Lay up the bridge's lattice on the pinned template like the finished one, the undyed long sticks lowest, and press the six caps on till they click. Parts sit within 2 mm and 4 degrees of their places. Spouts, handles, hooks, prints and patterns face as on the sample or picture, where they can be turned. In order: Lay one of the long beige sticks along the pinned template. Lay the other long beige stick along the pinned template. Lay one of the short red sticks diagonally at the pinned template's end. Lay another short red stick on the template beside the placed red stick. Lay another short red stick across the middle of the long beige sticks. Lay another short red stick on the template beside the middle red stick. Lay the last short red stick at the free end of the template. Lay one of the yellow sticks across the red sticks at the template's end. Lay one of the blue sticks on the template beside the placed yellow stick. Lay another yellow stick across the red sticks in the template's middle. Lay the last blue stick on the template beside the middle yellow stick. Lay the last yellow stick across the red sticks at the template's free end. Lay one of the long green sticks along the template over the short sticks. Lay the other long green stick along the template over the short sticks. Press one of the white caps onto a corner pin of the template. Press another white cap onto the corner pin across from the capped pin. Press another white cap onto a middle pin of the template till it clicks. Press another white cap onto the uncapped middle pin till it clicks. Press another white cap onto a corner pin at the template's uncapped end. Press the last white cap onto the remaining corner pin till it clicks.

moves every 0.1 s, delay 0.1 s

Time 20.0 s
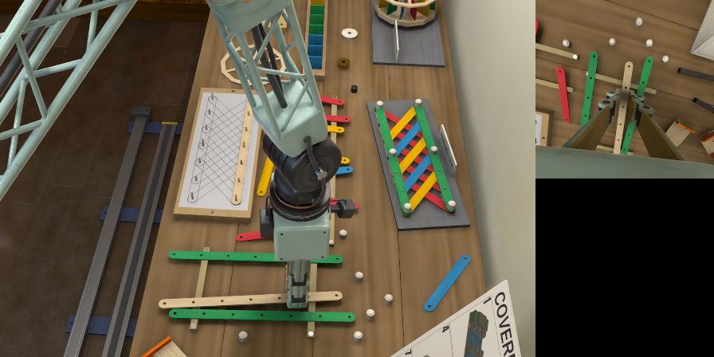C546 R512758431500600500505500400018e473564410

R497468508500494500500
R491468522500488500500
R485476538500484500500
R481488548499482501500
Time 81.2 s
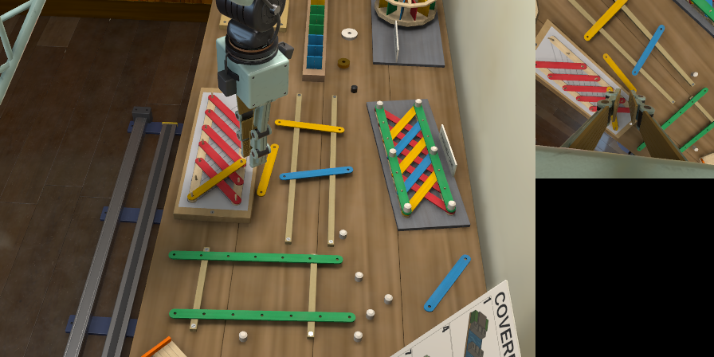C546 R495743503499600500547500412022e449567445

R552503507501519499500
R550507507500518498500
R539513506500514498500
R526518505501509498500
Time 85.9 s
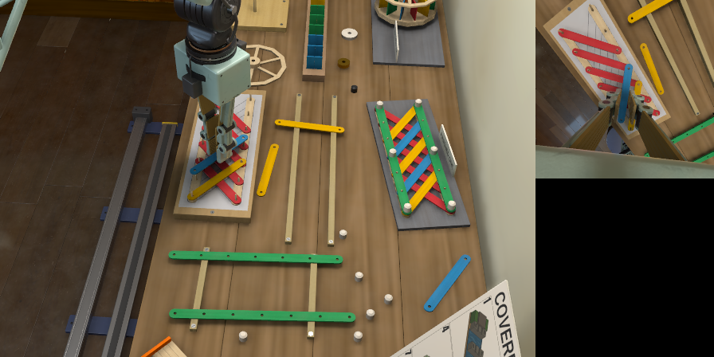C546 R475750512500600500570500429018e439569455

R500503500
R500504500
R500504500
R500505500
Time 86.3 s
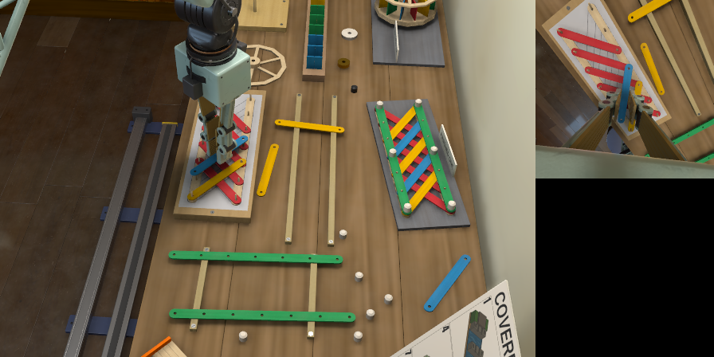C546 R475751512500600500570500429018e439570455

R500506500
R500506500
R500506500
R500505500
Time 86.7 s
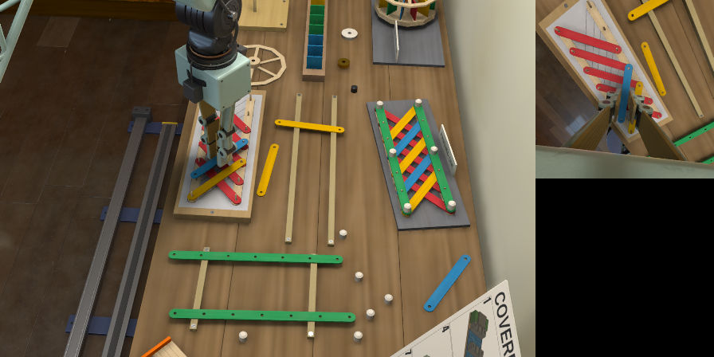C546 R475754512500600500570500429018e440571456

R500504500
hold
hold
hold
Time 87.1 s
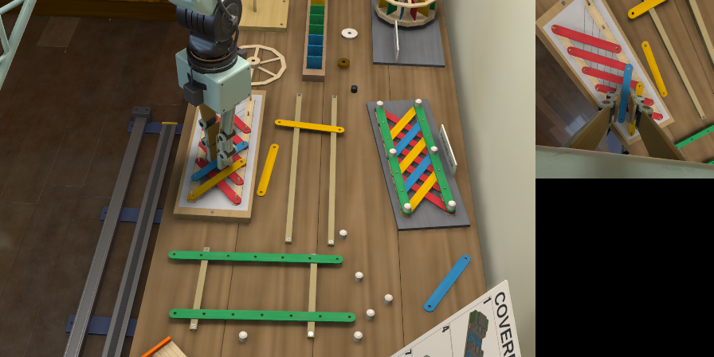C546 R475755512500600500570500429018e440572457

R500500500500500500504
hold
hold
hold
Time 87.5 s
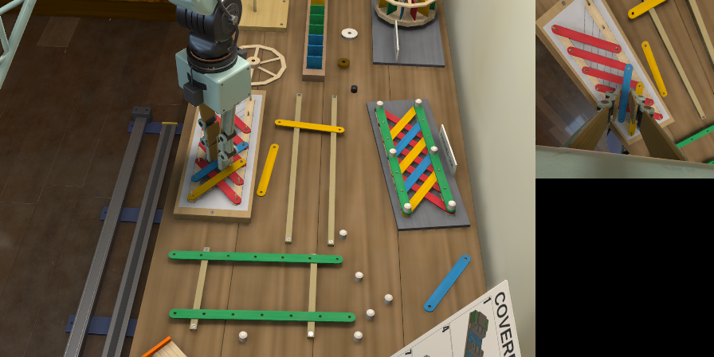C546 R475755512500600500570500429022e440572457

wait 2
R500494500
R501488500
R504478502500503500500
R510474506500507500500
R519477513500513500500
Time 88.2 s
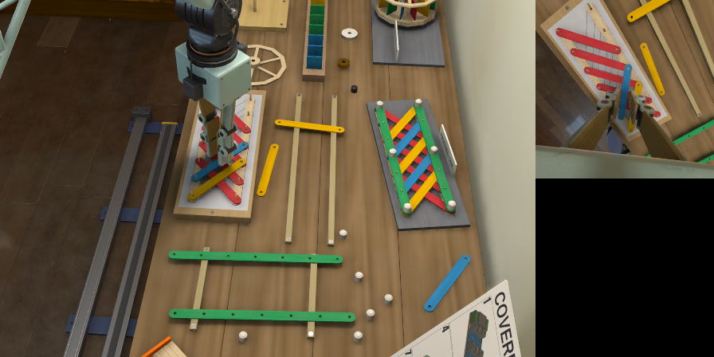C546 R476751512500600500569500428022e439570455

R527486517500517500500
R532496521499519500500
R533498521500519500500
R533500522500519500500
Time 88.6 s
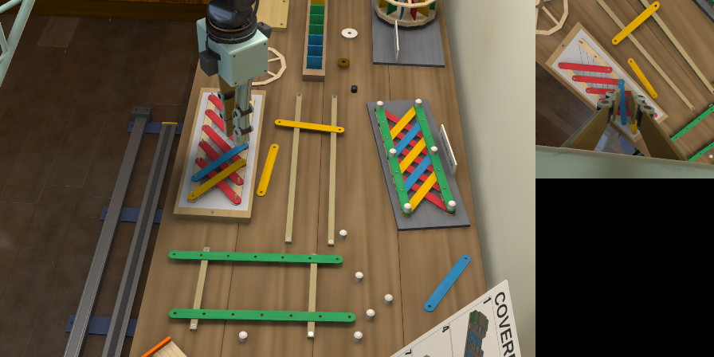C546 R486744519500600500552500414022e442571454

R533501521501519499500
R533501521501519499500
R532501521501519499500
R533500522501519499500
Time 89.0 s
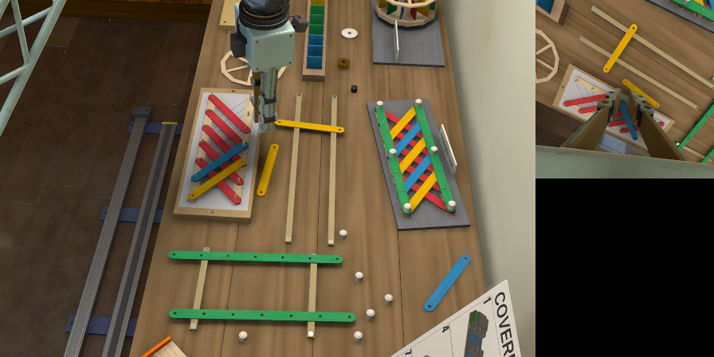C546 R500743527499600499526499403022e450579458

R532502521501519498500
R533503520501519498500
R532506520501518499500
R527513518501515499500
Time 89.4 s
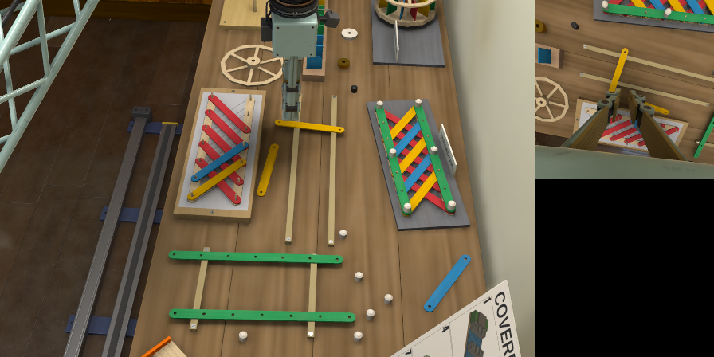C546 R513744536499600499498499400022e457588462

R520518514501512498500
R511518508
R504515502502502499500
R500508500502500499500
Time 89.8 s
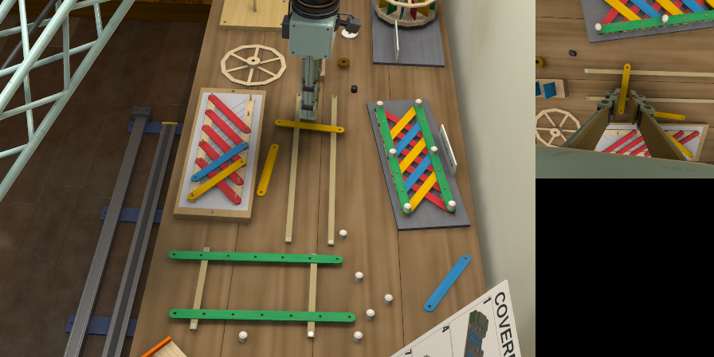C546 R522750542499600498481498402022e463599466

hold
hold
hold
R500506500500500500505
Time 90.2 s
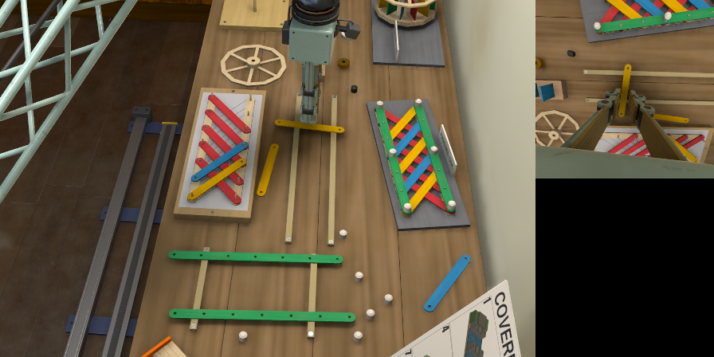C546 R522752542500600500481500402022e463599466

R500511501
R500515501
R500514500
R500511500
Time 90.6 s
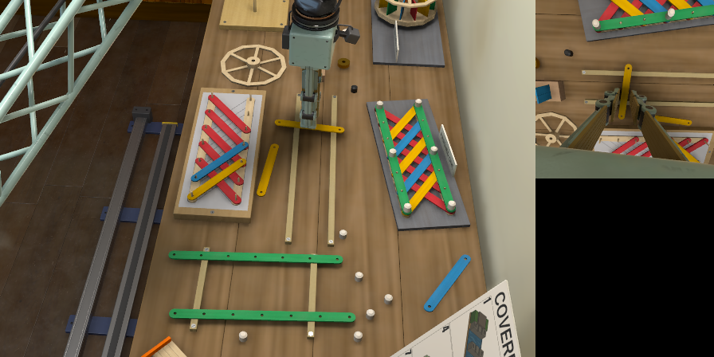C546 R522756542500600500481500402027e464601467

R500509500
hold
hold
hold
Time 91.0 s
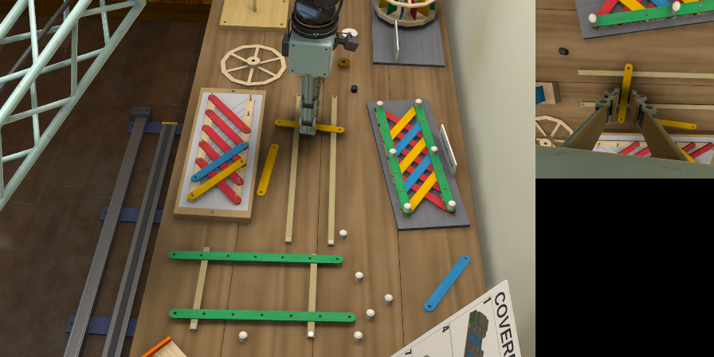C546 R522759542500600500481500402027e464603468

R500500500500500500489
hold
hold
hold
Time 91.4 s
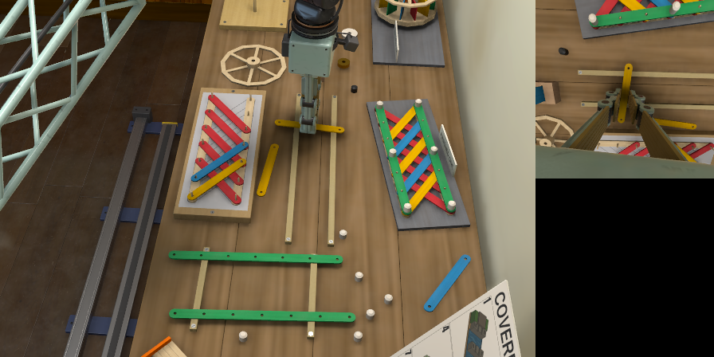C546 R522759542500600500481500402018e464603468

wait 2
R500495500
R500488500500499500500
R499478499500495500500
R497472499500491500500
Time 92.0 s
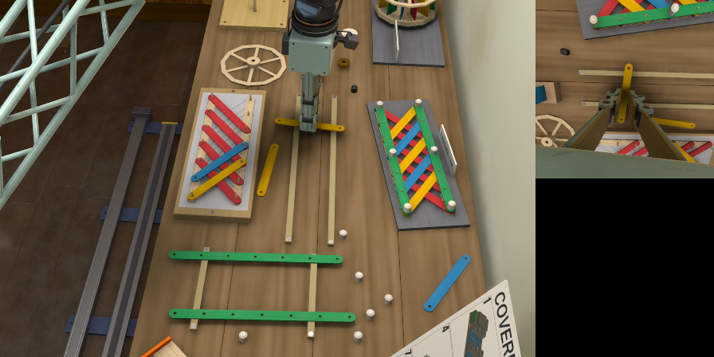C546 R522757542500600500481500402018e464602468

R489471496500486500500
R480475492500483500500
R472483489500482500500
R468490488499481500500
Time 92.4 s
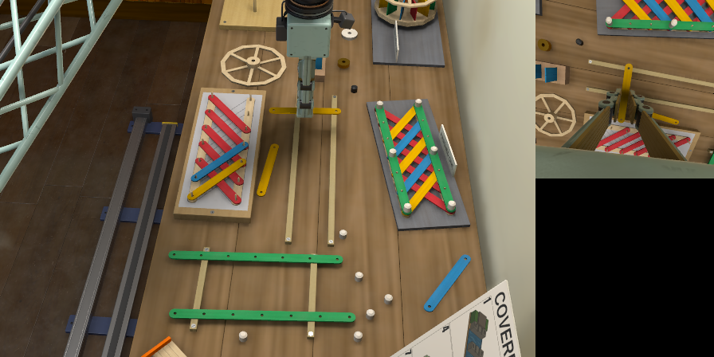C546 R518746540500600501499501400018e459593464

R466497487499481501500
R466499486499481501500
R466500486499482501500
R465500487499482501500
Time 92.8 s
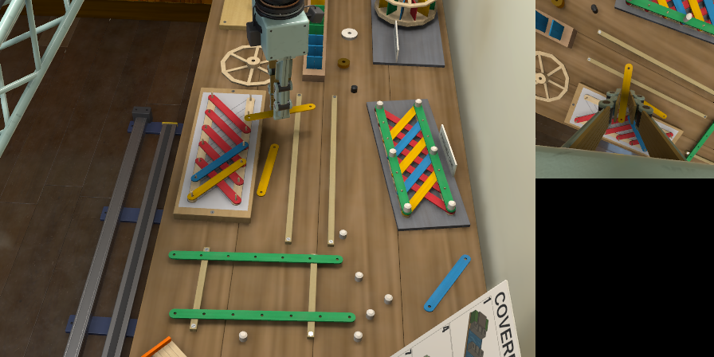C546 R504744535501600501527501404018e451583461

R466499487499482501500
R466500486499481501500
R466501487499481501500
R467504487498482501500
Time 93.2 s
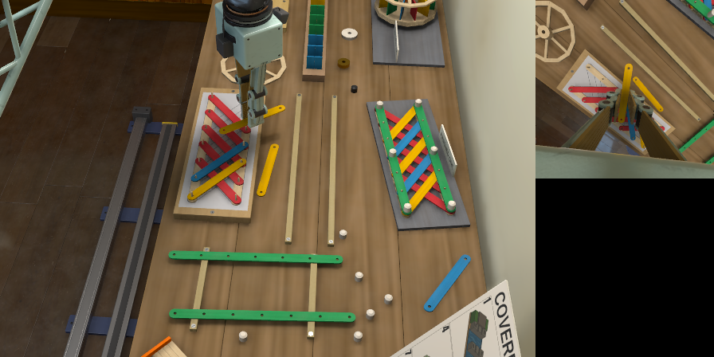C546 R490744530501600501551501414018e443576459

R471509488498485501500
R476514491499489501500
R486515494
R495512498
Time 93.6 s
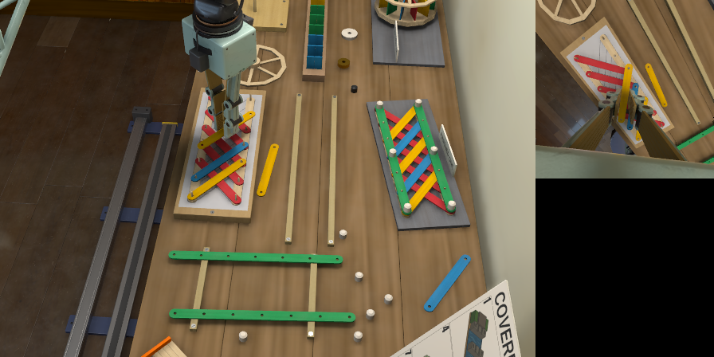C546 R477747525501600500569499428018e437572459

R500507500
R501502500500500501500
R500500500
hold
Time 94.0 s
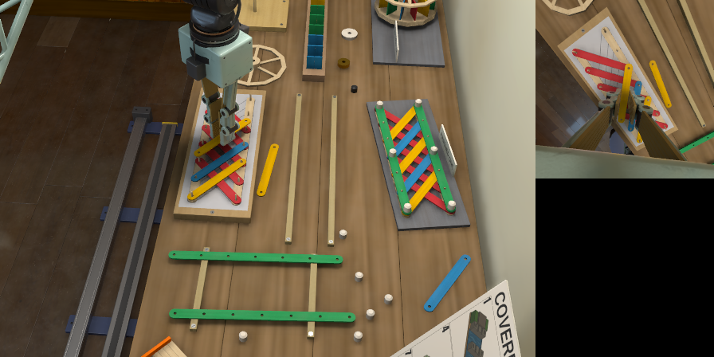C546 R476750524500600500570500428018e438574460

hold
R500501500
R500502500
R500504500
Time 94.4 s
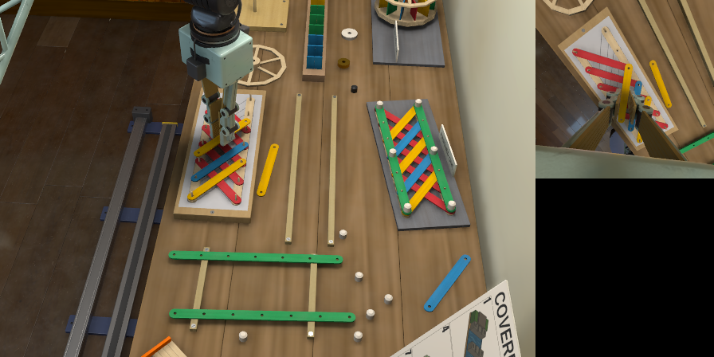C546 R476751525500600500570500428018e438574461

R500505499
R500506500
R500506500
R500506500
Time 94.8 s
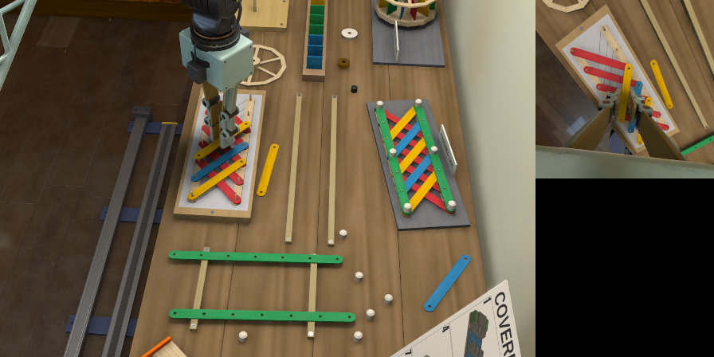C546 R476753524500600500570500428018e439575461

R500506500
R500505500
R500504500
hold
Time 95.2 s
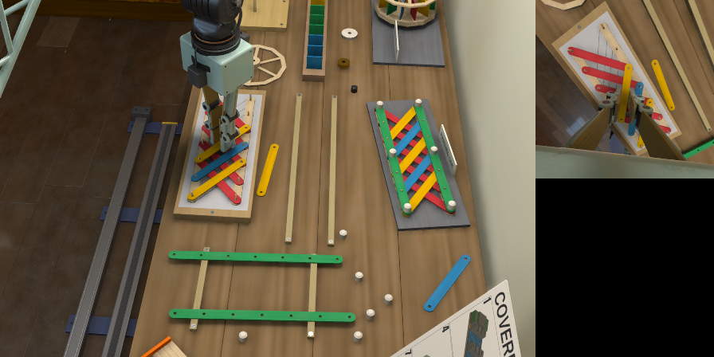C546 R476755524500600500570500428018e439577462

hold
hold
R500500500500500500504
hold
hold
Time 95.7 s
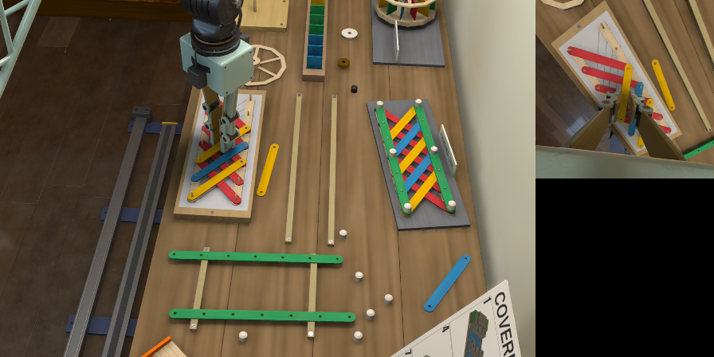C546 R476755524500600500570500428020e440577463

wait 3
R500494500
R501486499
R507475493
R515471485
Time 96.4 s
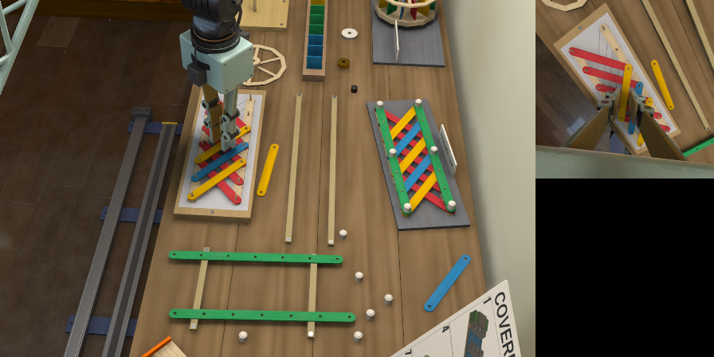C546 R476753524500600500570500428022e439575461

R528478474500499500500
R538488465
R544497461499498501500
R544499459
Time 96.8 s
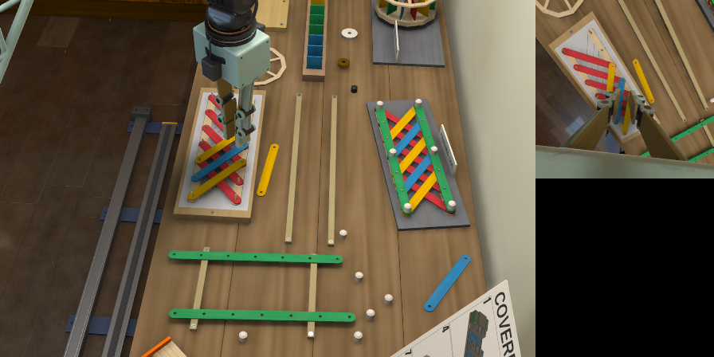C546 R487744515500600501571500429022e443569451

R544501460499498500500
R544501460
R544500460499499499500
R544500459499499498500
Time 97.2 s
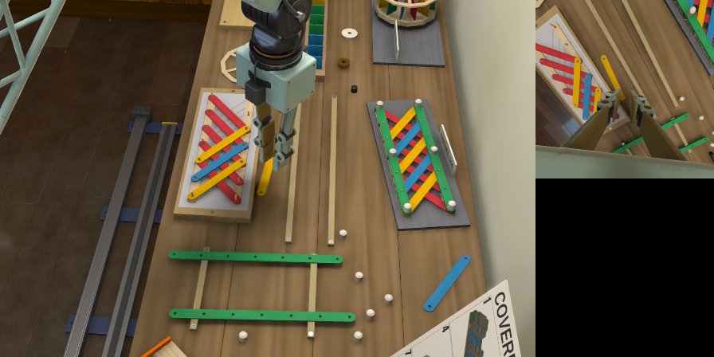C546 R505744498499600501572502431022e454568441

R544501459499498498500
R544501460
R544501460498499499500
R544500460498499499500
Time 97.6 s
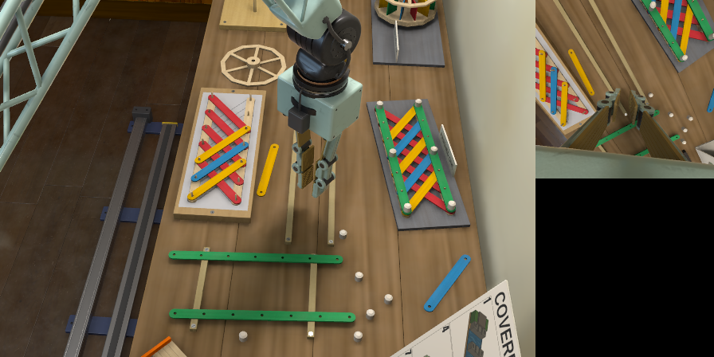C546 R523744481499600501574501433022e465569431

R544500460499498499500
R544500460
R544500460499499498500
R544500460499499498500
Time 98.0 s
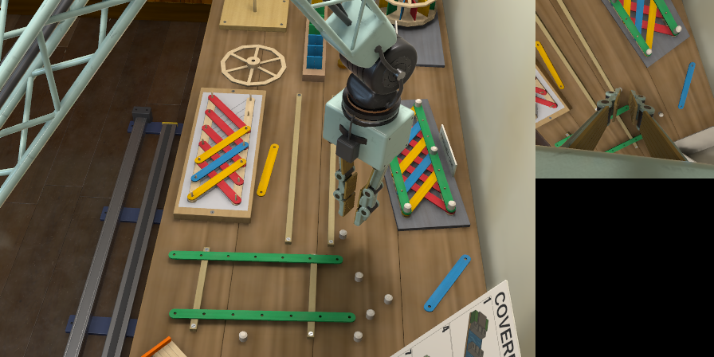C546 R541744463498600501575502434022e476571420

R544500459499498498500
R545501460
R543503461499499499500
R541507462499499499500
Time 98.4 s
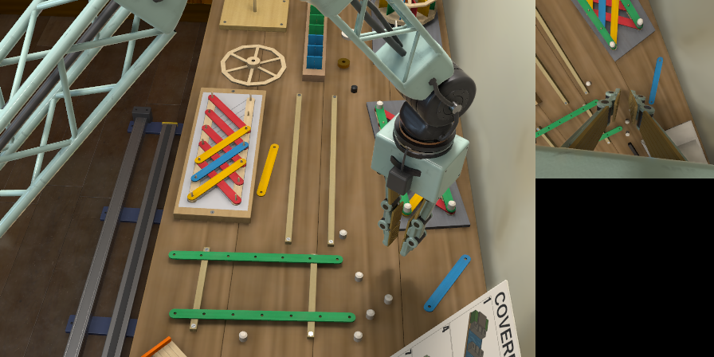C546 R559744446499600501577501436022e485575410

R533517470
R523523480499499498500
R511525491
R504518497
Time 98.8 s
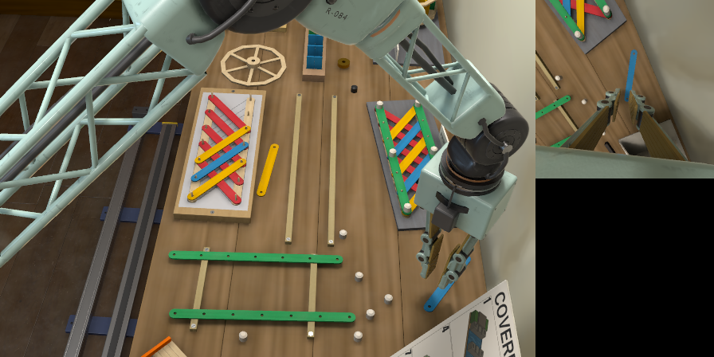C546 R573749433498600501578502437022e495582402

R500509500
hold
hold
hold
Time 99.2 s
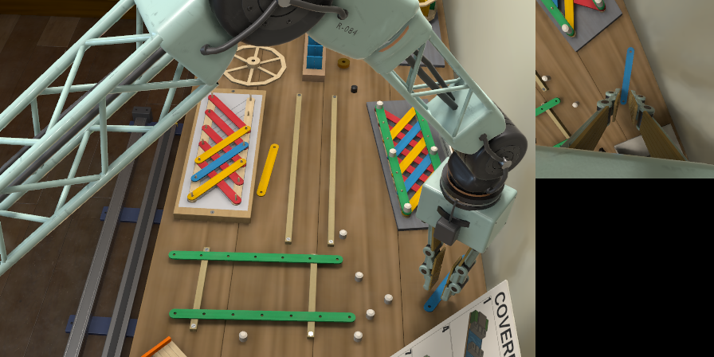C546 R574754432500600500578501437022e498585403

R500506501
R500511501
R500515501
R500514500
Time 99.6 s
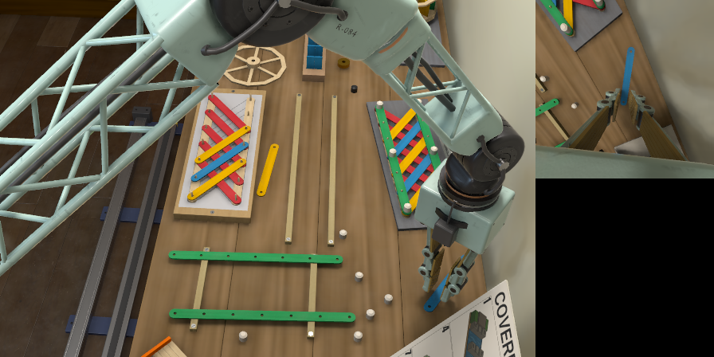C546 R574757433500600500578500437022e498586404

R499512500
R500509500
R500504500
hold
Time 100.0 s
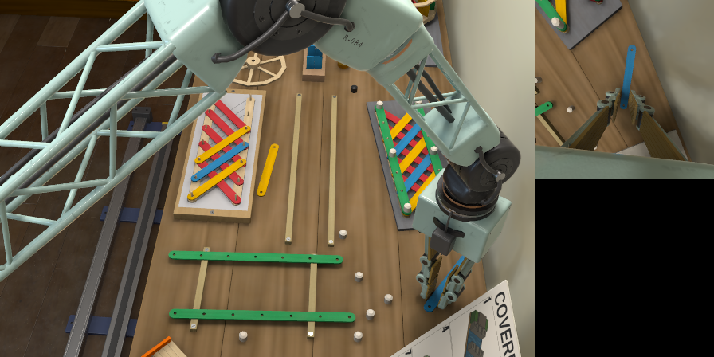C546 R574761433500600500578500437022e500589405

hold
R500502500500500500490
R500502500500500500490
R500502500500500500490
hold
R500502500500500500497
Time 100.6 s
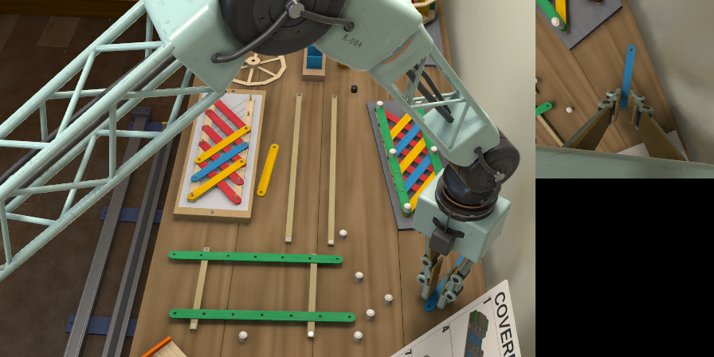C546 R574761433500600500578500437018e500589405

hold
hold
hold
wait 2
R500495500
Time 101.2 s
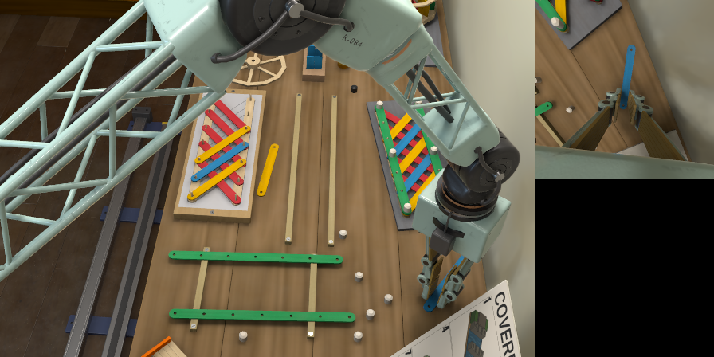C546 R574761433500600500578500437017e500589405

R500487501
R498472502
R495463505
R482463515500501500500
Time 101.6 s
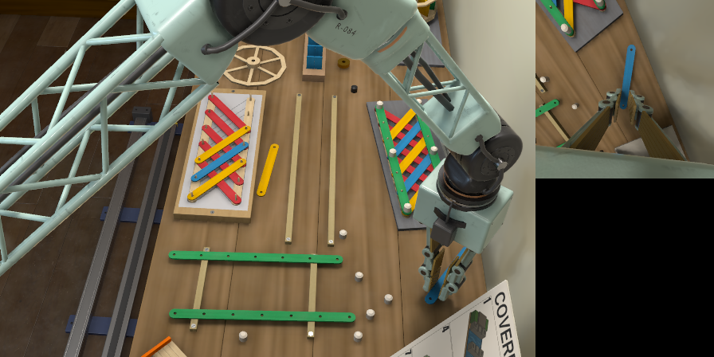C546 R573754433500600500578500437018e498585404

R470471528
R460484537499502501500
R458494539
R457500540500501501500
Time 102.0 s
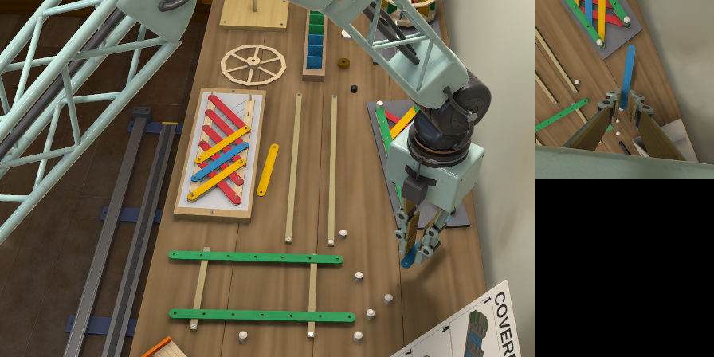C546 R561743445501600500576499435018e487575408

R456501540500501501500
R456499540
R457500540501501502500
R456501540501502502500
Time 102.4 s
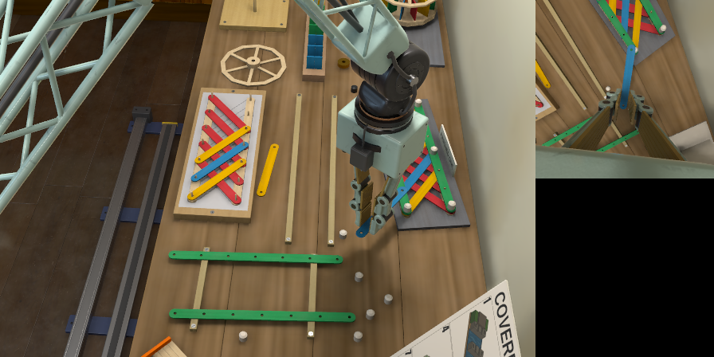C546 R543743462502600499576498435018e476571419

R456500540
R456500540501501501500
R457500540501501501500
R457500540
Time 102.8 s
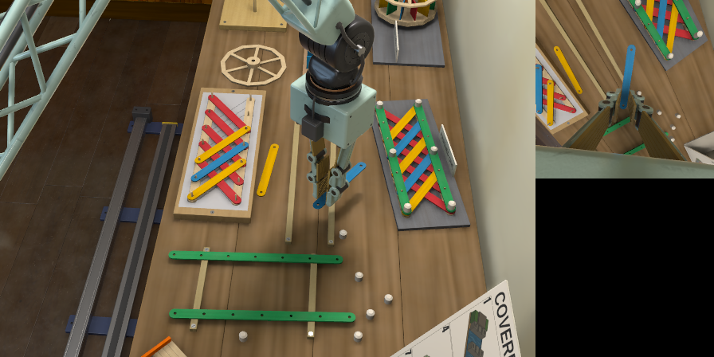C546 R525743479502600499574498433018e466569429

R457501540501501502500
R456500539501502502500
R456501540
R456500540501501501500
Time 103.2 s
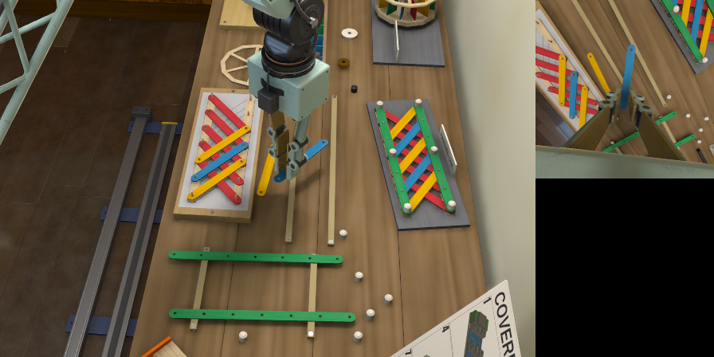C546 R507744495501600499573498431018e456568440

R457500540501501501500
R457500540
R457501540501501502500
R457501540501502502500
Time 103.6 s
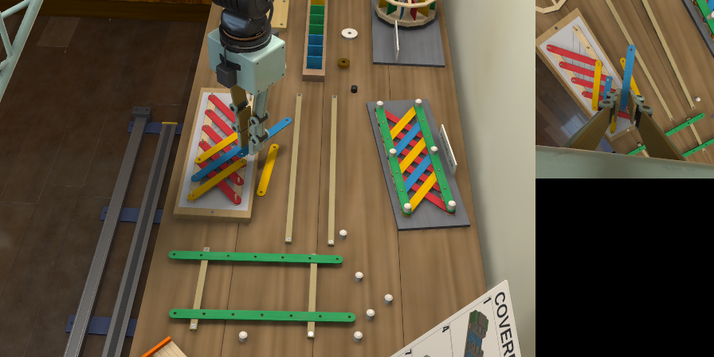C546 R489744512501600499572498430018e445569450

R459502538
R464507533502501501500
R471513526
R484516516
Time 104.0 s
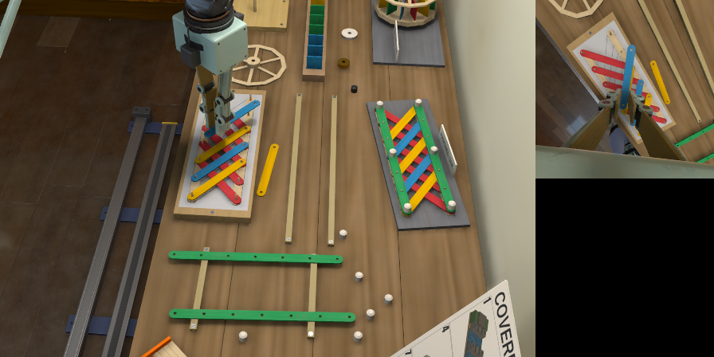C546 R473745527501600499570499429018e435571459

R494515506501500501500
R501508501
R501503500
hold
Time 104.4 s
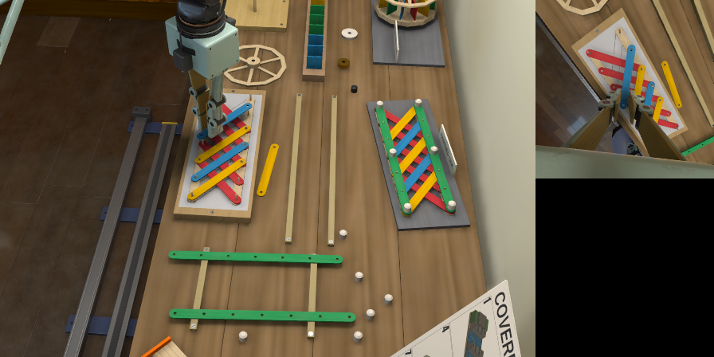C546 R470750530501600499570499429018e434575464

hold
R501501500
R501502500
R500504500
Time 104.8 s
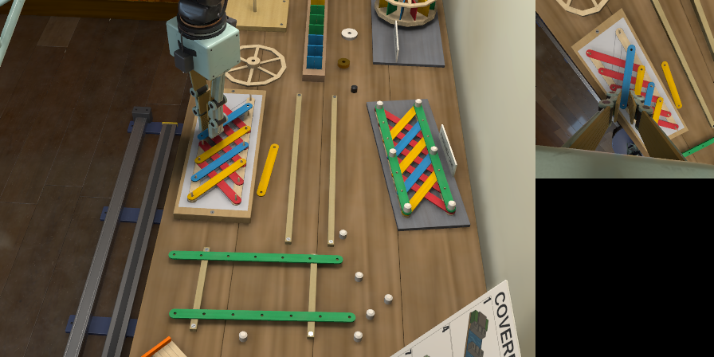C546 R470751530500600500570500429018e434575464

R500505500
R500506500
R500506500
R500506500
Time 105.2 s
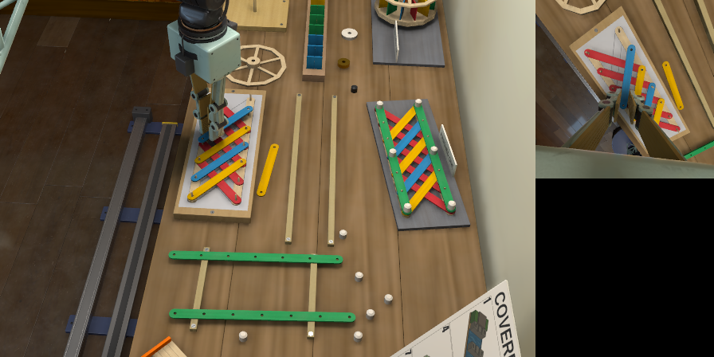C546 R470753530500600500570500429018e435576465

R500506500
R500505500
R500503500
hold
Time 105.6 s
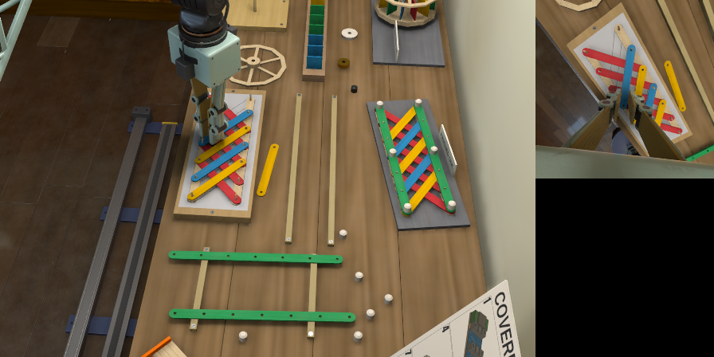C546 R470755530500600500570500429018e435578466

hold
hold
R500500500500500500504
hold
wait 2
